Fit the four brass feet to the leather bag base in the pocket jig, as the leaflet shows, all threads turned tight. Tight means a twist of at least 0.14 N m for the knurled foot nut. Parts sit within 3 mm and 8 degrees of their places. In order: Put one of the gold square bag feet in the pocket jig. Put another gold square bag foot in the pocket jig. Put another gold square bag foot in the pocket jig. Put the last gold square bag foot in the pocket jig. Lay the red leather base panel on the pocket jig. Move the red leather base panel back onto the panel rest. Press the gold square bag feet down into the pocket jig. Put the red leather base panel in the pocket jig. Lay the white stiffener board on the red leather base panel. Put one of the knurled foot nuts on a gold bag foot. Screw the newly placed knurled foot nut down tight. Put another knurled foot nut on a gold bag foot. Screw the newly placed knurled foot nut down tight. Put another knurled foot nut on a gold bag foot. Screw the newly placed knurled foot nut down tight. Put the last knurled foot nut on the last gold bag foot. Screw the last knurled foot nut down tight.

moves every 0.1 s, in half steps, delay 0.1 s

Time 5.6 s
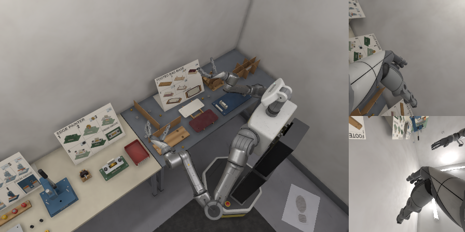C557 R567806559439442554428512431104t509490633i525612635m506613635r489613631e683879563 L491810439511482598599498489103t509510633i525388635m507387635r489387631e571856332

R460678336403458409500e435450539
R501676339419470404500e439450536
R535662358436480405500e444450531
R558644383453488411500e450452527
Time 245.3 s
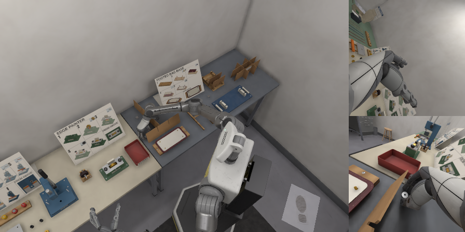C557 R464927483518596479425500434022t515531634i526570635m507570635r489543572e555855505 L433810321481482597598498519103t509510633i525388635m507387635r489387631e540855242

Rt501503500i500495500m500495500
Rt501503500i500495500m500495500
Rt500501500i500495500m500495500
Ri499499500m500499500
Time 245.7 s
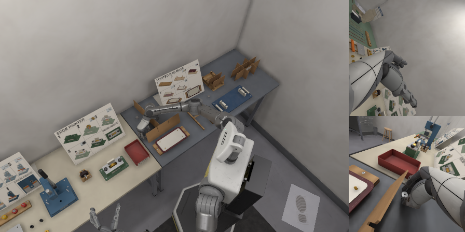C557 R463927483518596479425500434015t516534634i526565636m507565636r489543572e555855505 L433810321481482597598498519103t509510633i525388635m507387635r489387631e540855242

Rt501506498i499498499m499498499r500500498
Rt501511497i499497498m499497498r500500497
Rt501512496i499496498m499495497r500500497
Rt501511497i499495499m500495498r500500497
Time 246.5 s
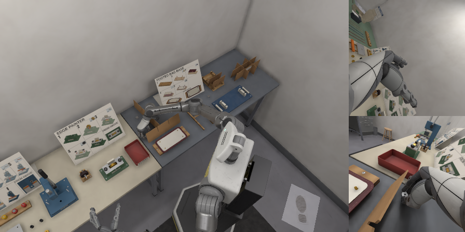C557 R464927483518596479425500434012t516535634i525563635m507564635r489543566e555855505 L433810321481482597598498519103t509510633i525388635m507387635r489387631e540855242

R499500508t500510497r500501497
R497500516t500510497r500501497
R494500523t500510497r500501498
R491500526t500510497r500501498
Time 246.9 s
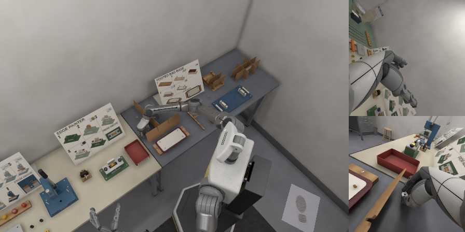C557 R463927485518596479425500434012t516536634i525563635m507565635r489545562e554855505 L433810321481482597598498519103t509510633i525388635m507387635r489387631e540855242

R490500528t500510497r500501499
R494500523t499510497r500502499
R498500518t499510497
R498500512t499510497m500494497
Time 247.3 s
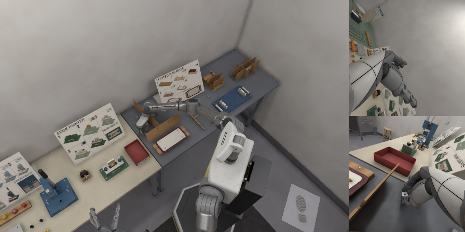C557 R461927490518596479425500434012t516536634i525563635m507565635r489546560e551854503 L432810321481482597598498519103t509510633i525388635m507387635r489387631e540855242

R499500508t499510497
R501500503t499510497
Rt499509497
Rt499510497
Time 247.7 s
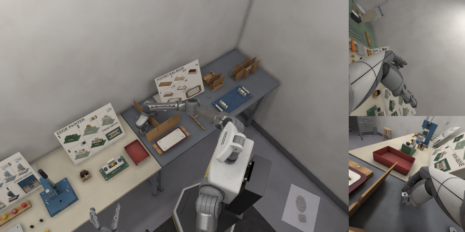C557 R461927491518596479425500434012t516536634i525563635m507565635r489547560e550853503 L433810321481482597598498519103t509510633i525388635m507387635r489387631e540855242

Rt499505499i500498499m500497499
Rt500501500i500501500m500500501
Rt500499500m500501500
hold
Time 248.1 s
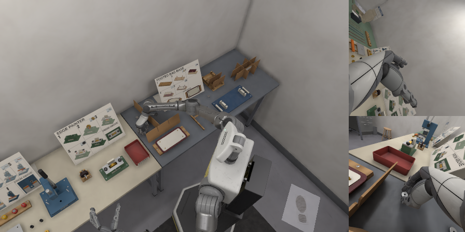C557 R461927491518596479425500434014t516534634i526564635m507565636r489547560e550853503 L433810321481482597598498519103t509510633i525388635m507387635r489387631e540855242

Rt500499500i500501500m500502500
Ri500502500m500502500
Rt499495500i500506500m500506500
Rt499493500i500510500m500509500r500498505
Rt499495500i500508500m500509500
Rt500499500i500503500m500507501r500499506
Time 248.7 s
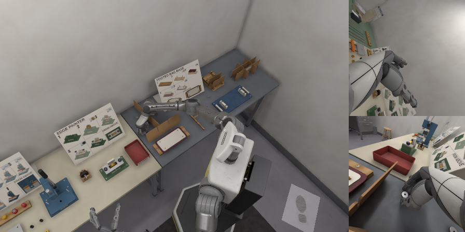C557 R461927491518596479425500434025t515529634i526570635m507570635r489546561e550853503 L432810321481482597598498519103t509510633i525388635m507387635r489387631e540855242

R504498499507500505500r500499506
R505498498518500515500r500499505
R508500496526500524500i500499500m500501501r500499504e555506532
R510502495527500526500r500499502
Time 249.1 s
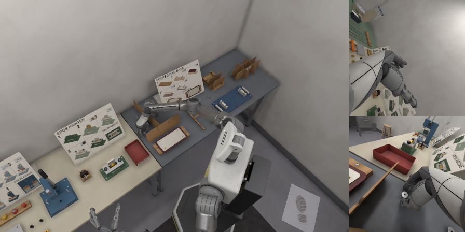C557 R461927491514598485425501434030t515528634i526573635m507576635r489544569e554854505 L432810321481482597598498519103t509510633i525388635m507387635r489387631e540855242

R508502494520500522500m500498500
Rm500497500
hold
Rm500498500
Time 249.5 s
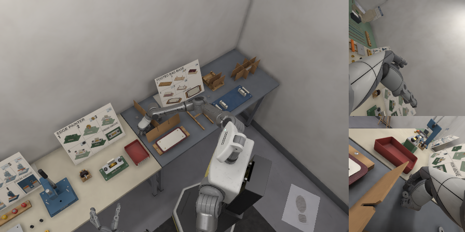C557 R461927491500600500425500434029t515528634i526573635m507575636r489543571e563855509 L433809321481482597598498519103t509510633i525388635m507387635r489387631e540855242

hold
Rt500503500i500497500m500496500
Rt501504500i500495500m500495500
Rt501504500m500495500
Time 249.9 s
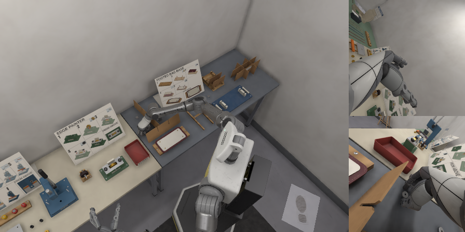C557 R461927491500600500425500434027t515529634i526572635m507572636r489543571e563855509 L432810321481482597598498519103t509510633i525388635m507387635r489387631e540855242

Rt501504500i500495500m500495500
Ri500495500m500495500
Rt500503500i500495500m500495500
Rt499500500i500499500m500499500
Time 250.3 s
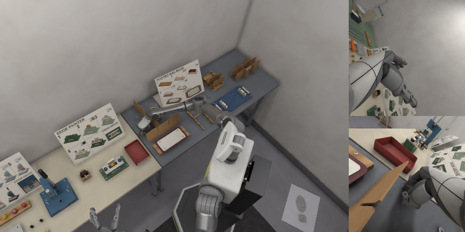C557 R461927491500600500425500434016t516533634i526566636m507566636r489543571e563855509 L433810321481482597598498519103t509510633i525388635m507387635r489387631e540855242

Rt500505499i499499499m500498499r500500499
Rt501510497i499497498m500497497r500500497
Rt501512496i499495498m500495497
Rt501511497r500500497
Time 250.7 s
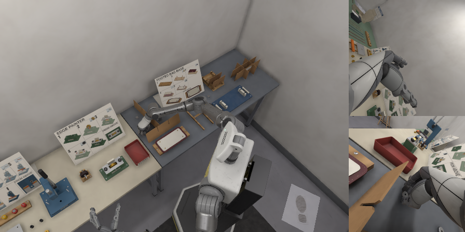C557 R461927491500600500425500434015t516534634i525565635m507565635r489543570e563855509 L433810321481482597598498519103t509510633i525388635m507387635r489387631e540855242

Rt501510497r500500497
Rt500510498i499494499r500500497
Rt500510498r500500497
Rt500510497r500501497
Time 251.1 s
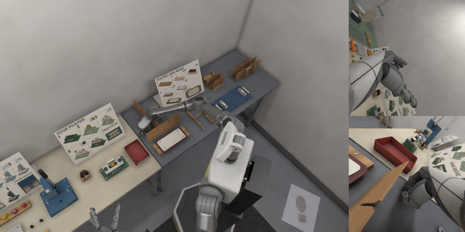C557 R461928491500600500425500434013t516535634i526565635m507565635r489543566e563855509 L433810321481482597598498519103t509510633i525388635m507387635r489387631e540855242

R502496501t500510497i499495498r500501497
R502490501t500510497r500501497
R502484501t500510497
R504478501t500510497r500501498
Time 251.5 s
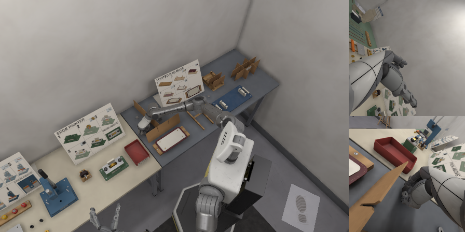C557 R461927491500600500425500434013t516535634i526564635m507565635r489544562e563855509 L432810321481482597598498519103t509510633i525388635m507387635r489387631e540855242

R504480501t500510497
Rt500510497r500502499
Rt500510497
Rt500510497
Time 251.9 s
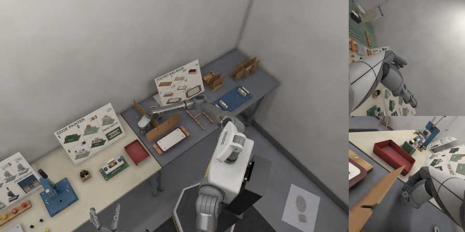C557 R461923491500600500425500434013t516535634i526564635m507565635r489545560e563854511 L433810321481482597598498519103t509510633i525388635m507387635r489387631e540855242

Rt500510497
R502488501501500503500t500510497
R502468501501498503500t500510497
R504442501504490508500t500510497
R506418500507480517500t500510497m500495499
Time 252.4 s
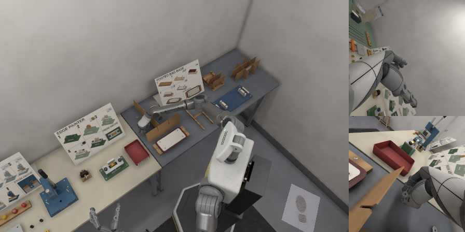C557 R461922491499600500425500434013t516535634i526564635m507565635r489547560e564853512 L432810321481482597598498519103t509510633i525388635m507387635r489387631e540855242

R517406493512470525500t500510497
R531404483517458531500t500510497e542458538
R552420467521452531500t500510497m499495498
R571450449524448529500t500510497
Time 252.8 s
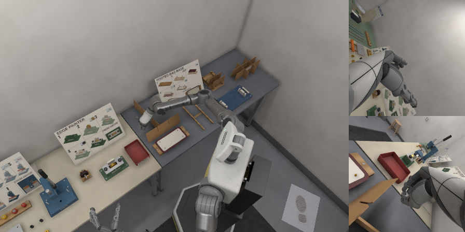C557 R463902490482598508441496419013t516535634i526565635m507565636r489547560e571845518 L433810321481482597598498519103t509510633i525388635m507387635r489387631e540855242

R581484437519448517500t500510497
R585512434513450498500t500510497
R580530435507452479500t500510497
R576538435502450465500t500510497
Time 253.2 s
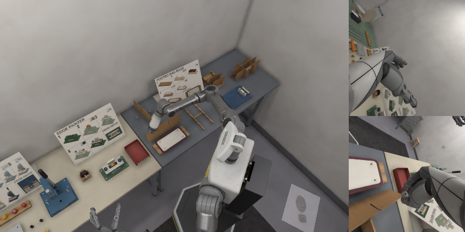C557 R478897477466593513475504403013t516535634i526565635m506565635r489547560e581841523 L433809321481482597598498519103t509510633i525388635m507387635r489387631e540855242

R571538438497450459500t500510497
R569536442497452461500t500510497
R563534448497456467500t500510497
R554532455497462473500t500510497
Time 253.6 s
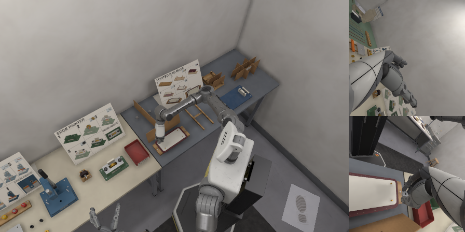C557 R493905464487599504511505401013t516535634i526565635m506565635r489547560e573841520 L432810321481483597598498519103t509510633i525388635m507387635r489387631e540855243

R538530469498474482500t499510497
R523528483500486489500t499510497
R511520493499494496500t499510497
R505510498499498497500t499510497
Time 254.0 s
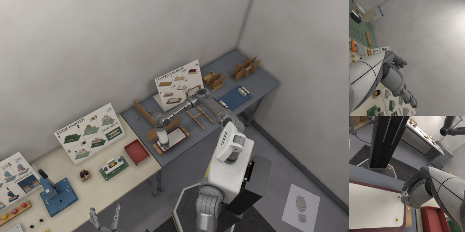C557 R502912456500600501531501405013t516535634i526565635m506565635r489547560e567845517 L433810321481482597598498519103t509510633i525388635m507387635r489387631e540855242

Rt499510497
Rt499510497
Rt499509497
Rt499509497
Rt499510497
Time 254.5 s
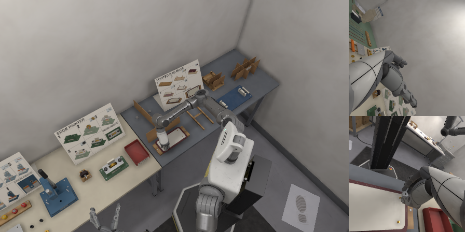C557 R502913456501600500532500405013t516535634i526564635m506565635r489547560e566846516 L433810321481482597598498519103t509510633i525388635m507387635r489387631e540855242

Rt499510498
Rt499510498
Rt499510498
Rt499510497
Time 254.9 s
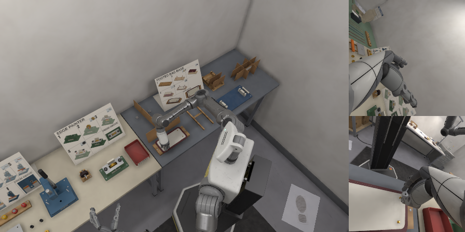C557 R502913456501600500532500405013t516535634i526564635m506564635r489547560e566846516 L433810321481482597598498519103t509510633i525388635m507387635r489387631e540855242

Rt499510497
R502504501t499510497
R502514501t499510497
R502522501t498510497
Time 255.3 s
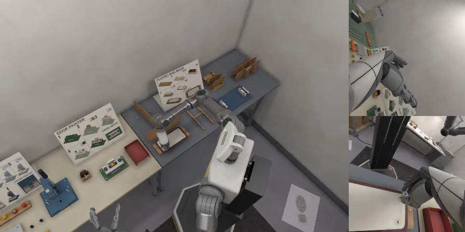C557 R502913456501600500532500405013t516535634i526564635m506564635r489547560e566846516 L433810321481482597598498519103t509510633i525388635m507387635r489387631e540855242

R502520501t498510497
R502516501499500502500t498510497
R502514501t498510497
R504510501t498510497
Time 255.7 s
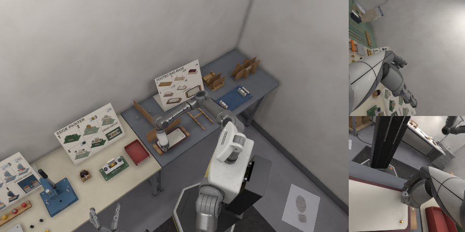C557 R502918456501600500532500405013t516535634i526564635m506564635r489547560e566848515 L432810321481482597598498519103t509510633i525388635m507387635r489387631e540855242

R502506501t498510497
R502504501t498510497
Rt498510497
Rt498510497
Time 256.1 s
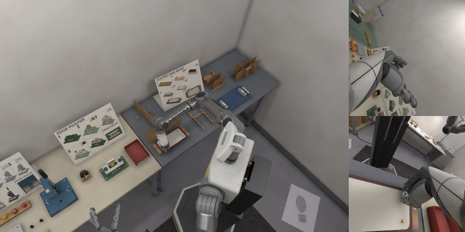C557 R502920456500600500532500405013t516535634i526564635m506564635r489547560e566849514 L433810321481482597598498519103t509510633i525388635m507387635r489387631e540855242

Rt498510497
Rt498510497
R502500501500524500500t498510497
R504500501499568502500t498510497
R506500502499600502500t498510497
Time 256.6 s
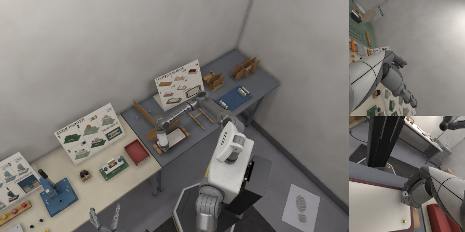C557 R502920456501600500526500403013t516535634i526564635m506564635r489547560e568849515 L432810321481482597598498519103t509510633i525388635m507387635r489387631e540855242

R506502502499610502500t498510497
R504502499499612502500t498510497
R503500499499612504500t497509497
R503500499501612504500t497510497e602606440
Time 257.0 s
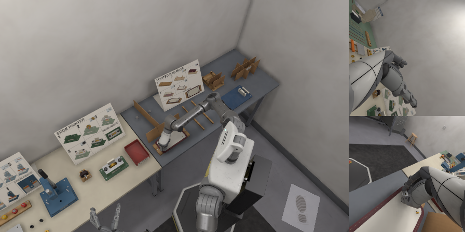C557 R502920456501600500443501418013t516535634i526565635m506564635r489547560e588854517 L433809321481482597598498519103t509510633i525388635m507387635r489387631e540855242

R503500499501612504500t497510496
R503500499501612503500t497510497
R503500499501612503500t497510497
R501500498501614503500t497510497
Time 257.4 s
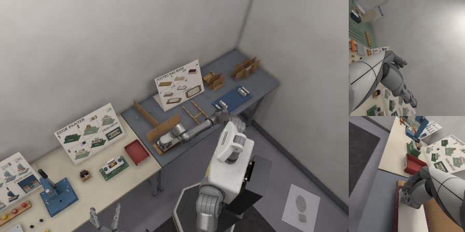C557 R502920455501600499403500474013t516535634i526564635m506564635r489547560e605878500 L433809321481483597598498519103t509510633i525388635m507387635r489387631e540855242

R501500498504614501500t497510497
R502500501504614499500t497510497
R502500501503612499500t497510497
R501500498503588499500t497510497
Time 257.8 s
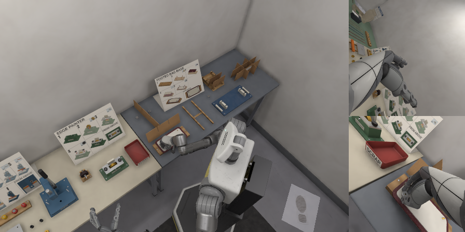C557 R502920456499600499422500562013t516535634i526564635m506564635r489547560e604898468 L433810321481482597598498519103t509510633i525388635m507387635r489387631e540856243

R503500497503544499500t497510497
Rt497510497
R504500501503502499500t497510497
Rt497510497
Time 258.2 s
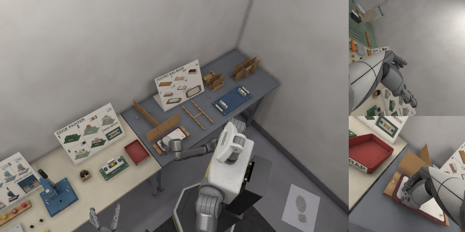C557 R502920455499600499443500582013t516535634i526564635m506564635r489547560e597902452 L432810321481483597598498519103t509510633i525388635m507387635r489387631e540856243

Rt497510497
R502500501500502500500t498505498i499498499m500498499
R502500501500506500500t500499500i500499500m500499500e493498502
R502498501500478500500i500501500m500501500
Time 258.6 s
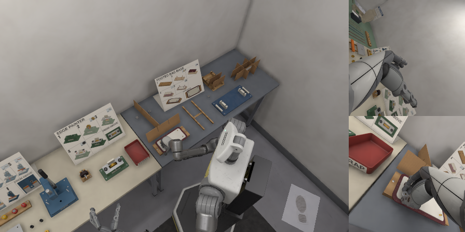C557 R502920455500600500444500583014t516535634i526565635m506564635r489547560e597902452 L432810321481482597598498519103t509510633i525388635m507387635r489387631e540856243

R501498503500428500500
R501498503500392500500t500499500i500501500m500501500e552458637
R503498503500380500500i500502500m500501500
R504498501497378501500t500497500i500504500m500504500
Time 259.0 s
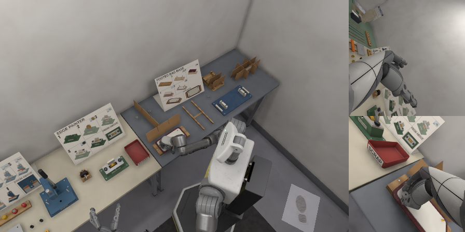C557 R502920455500600502409500541017t516532634i526566635m506566636r489547560e603897468 L433810321481482597598498519103t509510633i525388635m507387635r489387631e540856243

R504498501496378501500t500497500
R502496501496378501500t500498500i500503500m500504500r500499502
R502494501496378501500i500502500r500498506
R503494503496378499500t500501500r500497507
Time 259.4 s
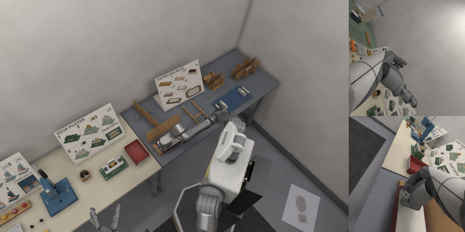C557 R502921455500600502411501455024t515530634i526570635m506570635r489546561e604877501 L433810321481482597598498519103t509510633i525388635m507387635r489387631e540855243

R502496507496380499500r500499505e391368576
R500496506496380499500r500499504
R501494503497380497500e380442503
R503494499497378497500m501501500
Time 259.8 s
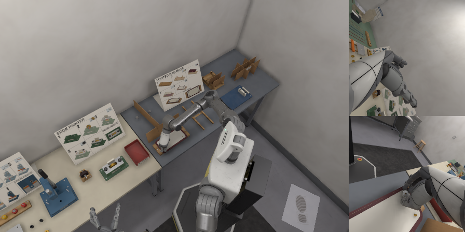C557 R502921456499600502478502402024t515531634i526571635m506571635r489544569e583850519 L432810321481482597598498519103t509510633i525388635m507387635r489387631e540855243

R501496498497376497500r500500501
R498496499499376497500r500500502
R501496498501378496500
R501496498503378497500
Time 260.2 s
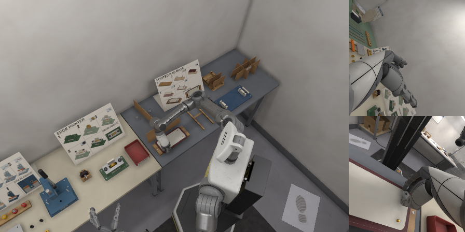C557 R502920456498600500562501422024t515531634i526571635m507572635r489544571e560846513 L432810321481483597598498519103t509510633i525388635m507387635r489387631e540856242

R501496498503376499500
R500496500503404499500
R502496501503452497500
hold
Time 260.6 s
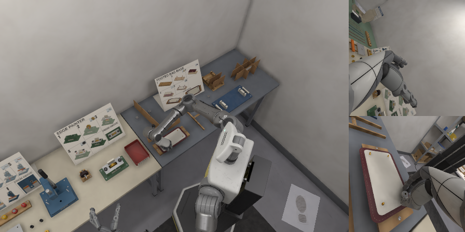C557 R502920455499600500599501485024t515531634i526571635m507572635r489544571e544844504 L432810321481482597598498519103t509510633i525388635m507387635r489387631e540856242

R502500501500498500500
hold
hold
Rt500503500i500498500m500496500
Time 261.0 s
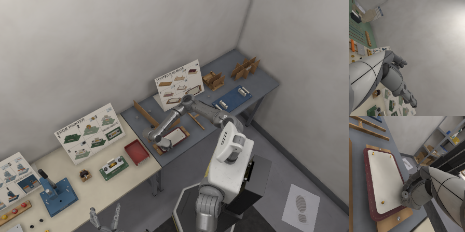C557 R502920456500600500599500487024t515531634i526571635m507572635r489544571e543844503 L433810321481482597598498519103t509510633i525388635m507387635r489387631e540856242

Rt501504500i500496500m500495500
Rm500495500
Rt501503500i500496500m500495500
Rt500499500i500496500m500495500
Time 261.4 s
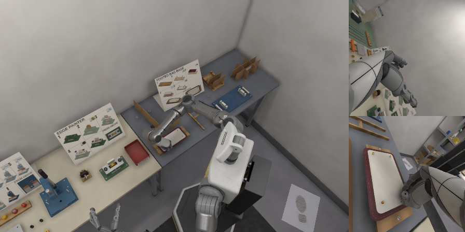C557 R502920455500600500599500487017t516534634i526567635m507566635r489544571e542844503 L432810321481482597598498519103t509510633i525388635m507387635r489387631e540856242

Ri500498500m500497500
Rt500504499m500499499
Rt501510498i499498499m499498498r500500497
Rt501513497i499497499m499496498
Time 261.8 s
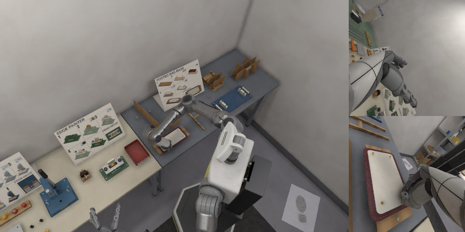C557 R502920455500600500599500487016t516533634i526566635m507564636r489544571e542844503 L433810321481482597598498519103t509510633i525388635m507387635r489387631e540856242

Rt501511497i499496499m500495498r500500497
R504498501500526500500t501510497i499494498m500494498r500500497e507496509
R504498501500574500500t501510497r500500497
R504498501500608500500t500510497r500500497
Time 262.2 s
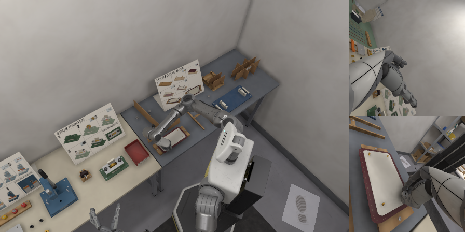C557 R502920455500600500596500474014t516536634i526566635m507564635r489544567e543844504 L432810321481482597598498519103t509510633i525388635m507387635r489387631e540856242

R503498503499620502500t500510497r500501497
R503498503497620501500t501511497r500501497
R504498501497620501500t500511497r500501497e604510549
R504498501497622501500t500511497
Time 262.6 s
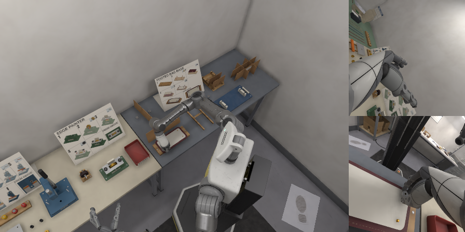C557 R502920456500600501552501415013t516535634i526565635m507564635r489544563e559846513 L433810321481483597598498519103t509510633i525388635m507387635r489387631e540856242

R504500501497622501500t500511497r500501498
R504500501499622504500t500511497
R504498501499622504500t500511497r499501499e618556497
R504498499499620504500t500511497
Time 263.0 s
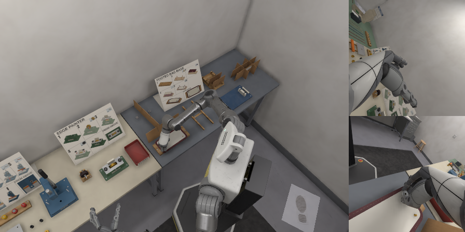C557 R502920456501600502457502410013t516535634i526566635m507564635r489546561e582850519 L433810321481482597598498519103t509510633i525388635m507387635r489387631e540855242

R503500497499620504500t500511497r500501500e609628424
R503498497501622504500t500511497
R503498499501624504500t500511497
R501498498503622503500t500511497
